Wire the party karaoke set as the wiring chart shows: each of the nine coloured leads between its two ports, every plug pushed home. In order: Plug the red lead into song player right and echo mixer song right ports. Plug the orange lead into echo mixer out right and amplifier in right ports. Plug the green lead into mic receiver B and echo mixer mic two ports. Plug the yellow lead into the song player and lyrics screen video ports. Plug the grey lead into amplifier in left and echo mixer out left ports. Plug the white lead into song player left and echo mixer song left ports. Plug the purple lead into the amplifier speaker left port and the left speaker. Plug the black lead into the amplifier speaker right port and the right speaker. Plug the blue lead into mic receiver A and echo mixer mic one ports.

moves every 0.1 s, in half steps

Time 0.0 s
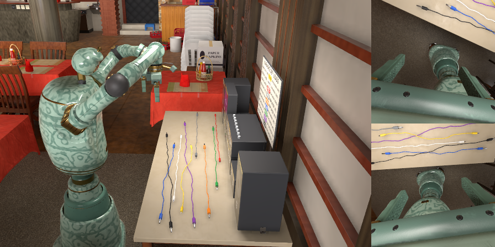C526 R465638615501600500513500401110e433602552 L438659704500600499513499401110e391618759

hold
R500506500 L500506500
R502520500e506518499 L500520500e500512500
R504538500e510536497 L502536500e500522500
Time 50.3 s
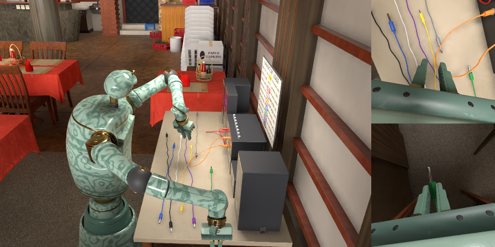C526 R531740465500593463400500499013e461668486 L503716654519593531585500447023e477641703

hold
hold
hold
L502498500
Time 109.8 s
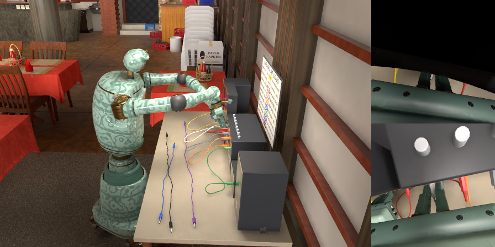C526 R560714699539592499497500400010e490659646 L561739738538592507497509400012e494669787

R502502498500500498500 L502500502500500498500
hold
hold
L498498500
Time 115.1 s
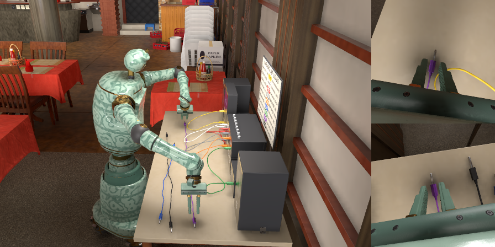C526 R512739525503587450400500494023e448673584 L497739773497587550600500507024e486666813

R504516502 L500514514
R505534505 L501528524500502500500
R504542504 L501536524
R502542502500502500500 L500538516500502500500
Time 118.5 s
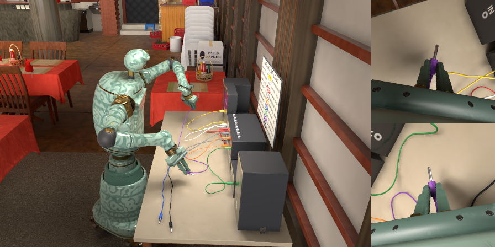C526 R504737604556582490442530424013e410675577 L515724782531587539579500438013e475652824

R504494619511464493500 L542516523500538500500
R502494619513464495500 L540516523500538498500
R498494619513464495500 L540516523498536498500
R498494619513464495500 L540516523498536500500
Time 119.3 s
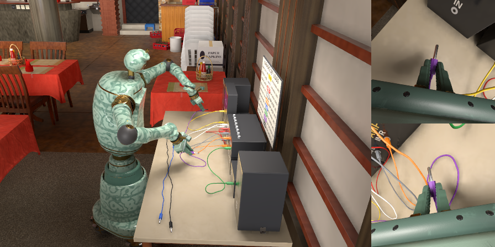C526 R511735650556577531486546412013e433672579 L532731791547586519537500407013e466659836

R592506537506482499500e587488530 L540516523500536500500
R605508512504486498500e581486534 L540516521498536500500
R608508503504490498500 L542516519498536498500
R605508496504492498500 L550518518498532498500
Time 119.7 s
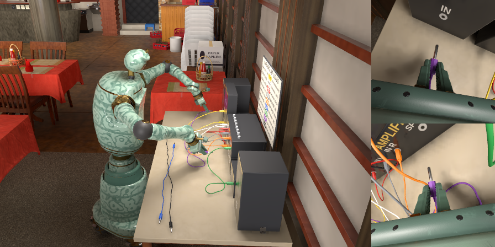C526 R532737653552576539494549413013e450669586 L541735796550587506511500401013e463662838

R599506497502494498500 L559516513500530498500
R581504495502494498500 L558514507500522500500
R563504497 L550512502500514500500
R535500496 L529506497
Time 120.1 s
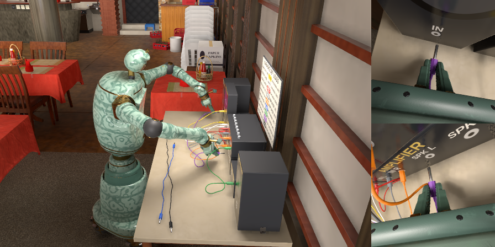C526 R547738653551575542497550414013e461670593 L553738797550587498497500400013e467665835

L510500499
hold
R500498500
hold
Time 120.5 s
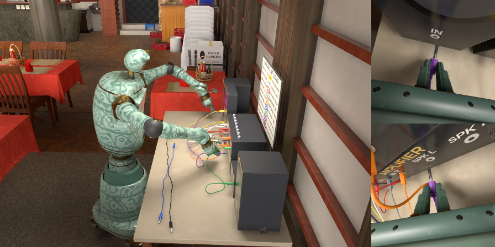C526 R548738652552575542497550413013e462670594 L553738797550587498497500400013e468665835

hold
R500500500 L498498500500502500500
R500500498
hold
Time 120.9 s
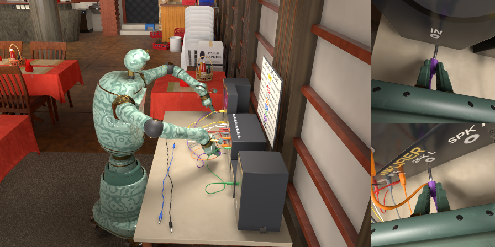C526 R548738652552575542497550413013e462670594 L553738797550587498496500400013e468665835

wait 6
L500498500
L504498502
R500500500 L505498505
R504500496500498500500 L507498507
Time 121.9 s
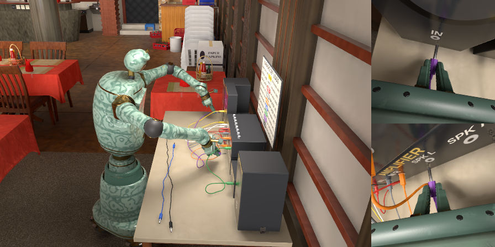C526 R548738652552575542497550413013e462670594 L554738797550587498497500400013e468665834

R507500495 L507498507
R509500495500498500500 L507498507
R509500495 L507498505
R510500497 L508498503
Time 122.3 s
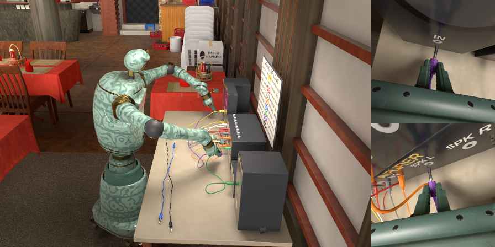C526 R550738651551575542498550413013e463671594 L556738798550587498497500400013e469665834

R510498497 L510498501
R510498499 L510498499
R510498499 L510498499
R510500499 L510498501
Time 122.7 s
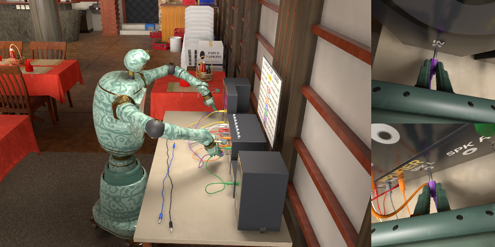C526 R552738651551575542498550413013e464672595 L558738798550587498497500400013e470665833

R512500501 L512500499500500500500
R512500501 L512500499
R512498501 L512498499
R514498500 L512498499500500500500
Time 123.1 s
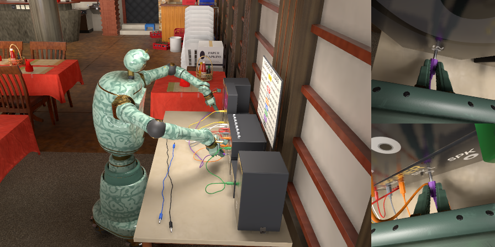C526 R554738651551575542498550413013e466672597 L560738798549587498497500400013e472666831

R518498500 L516498500
R518498500 L516500500
R516498500 L514498502
R520498500 L516498500
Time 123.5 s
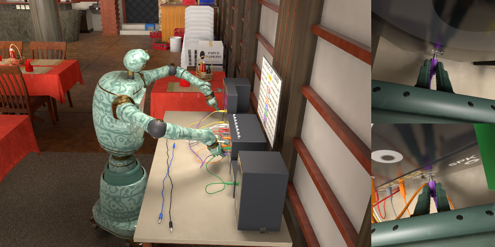C526 R556738651550576542498550413013e467673598 L561738798549587498497499400013e473666830

R522498501 L520500500
R524500501 L524500501
R526500501 L526500501
R522500501 L522500501
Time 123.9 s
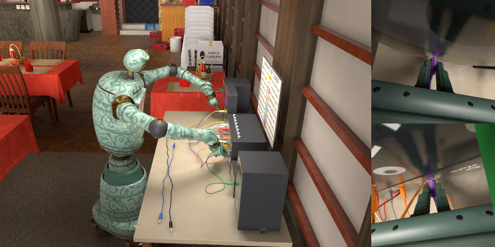C526 R558738651550576542498550413013e469674599 L564738798548587498497499400013e475666828

R520500500 L520500500
hold
hold
hold
R508500501 L508500501
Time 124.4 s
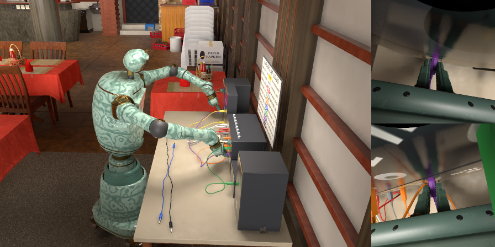C526 R559738651550576542498550413013e469674600 L564738798548588498497499400013e475667827

R502500502500500496511 L500500502500500496511
R500500502
L498500500
hold
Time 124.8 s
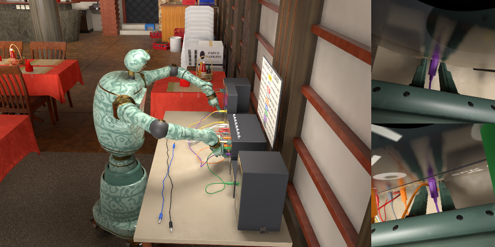C526 R559738651551575543499550413024e468674599 L565738798549587498497500400024e475666828

hold
hold
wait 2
R498496500
hold
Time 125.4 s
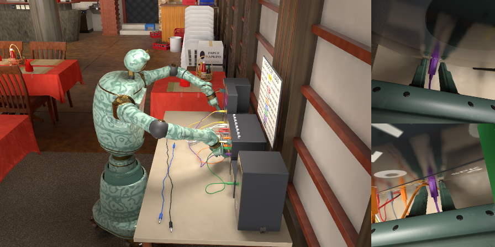C526 R559738651551575543499550414024e468674599 L564738798550587498497500400024e475666829

R498498500
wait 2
R485484492498502500500 L484482500500498500500
R468470484498504500500 L464466502500494500500
R442464479496510500500 L433466504500486500500
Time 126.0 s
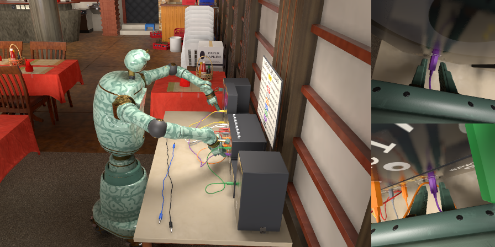C526 R556735649552575541498549413024e465671596 L561735798550587499499500400024e472664831

R424472481494518501500e446452460 L409478504500478502500
R420482479492524503500 L397486504500470502500
R425490473490530503500 L397490506500466500500
R435498468488532503500 L407494505500464500500
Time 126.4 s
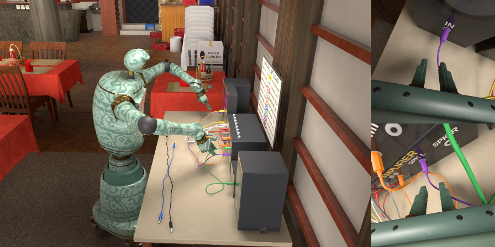C526 R540731644556578528483544412024e454664589 L542731800549587509518500402024e461661839

R443498467488534503500 L423498507500462502500
R448502466487534505500 L437502509500460502500
R450502464487534505500 L447506508500460502500
R450502464487534505500 L449506508500462500500
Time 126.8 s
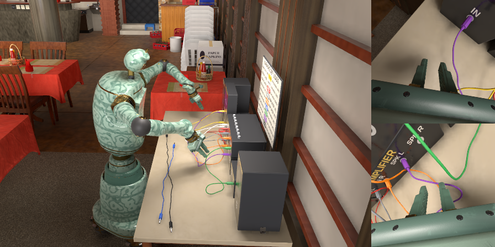C526 R529731638559580508462537415024e448664585 L528731802545587521544499410024e457661842

R450502464489534507500 L449506506500462500500
R448504464489534507500 L449504506502460502500
R448504464489536509500 L451506506502460502500
R448504464489534509500 L451506506500462500500
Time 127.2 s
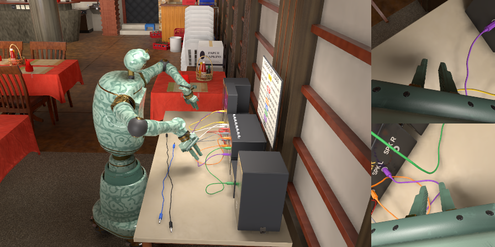C526 R519732630555583489441529425024e445664583 L518732803537587533567500426024e458661842

R450504464489534509500 L449506508500462500500
R452504462489534509500 L447504508500462502500
R456504459491536511500e504488502 L447504506502462502500e506492497
R463504455493534511500e504488502 L449504504502462502500e509494493
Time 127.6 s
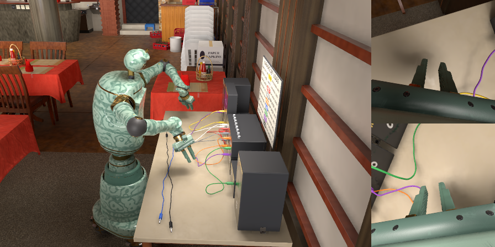C526 R509733623545585471423520440024e444663583 L507733805527587542585500447024e458661841

R469504452493534511500 L449504504500462500500e504500496
R476506449492534513500 L449506506500462500500e500504502
R482504448492534513500 L447506506500462502500
R488506446494534513500 L449506504502462502500
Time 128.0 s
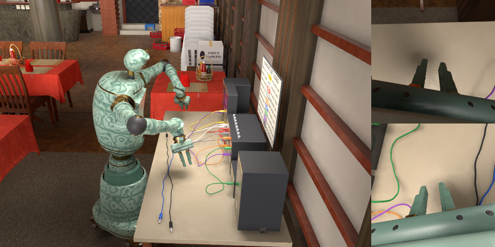C526 R504734612529586458409511460024e444661583 L496735806514587548596500472024e459661841

R493504443495534511500 L449504504502462500500
R492506445495532511500 L449504504500464500500
R494508451497528510500 L453506505500466502500
R496514463497522508500 L466514502500472502500
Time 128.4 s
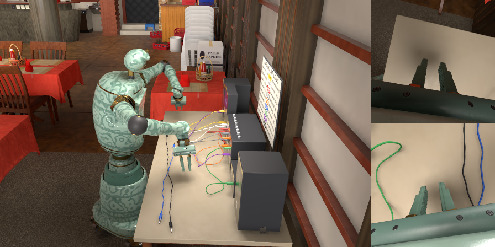C526 R503736601512587452402503481024e445661584 L486736807501587550600500498024e458663842

R497520477497516506500 L478522499500480500500
R499516490498510504500 L488516501500488500500
L496506502
hold
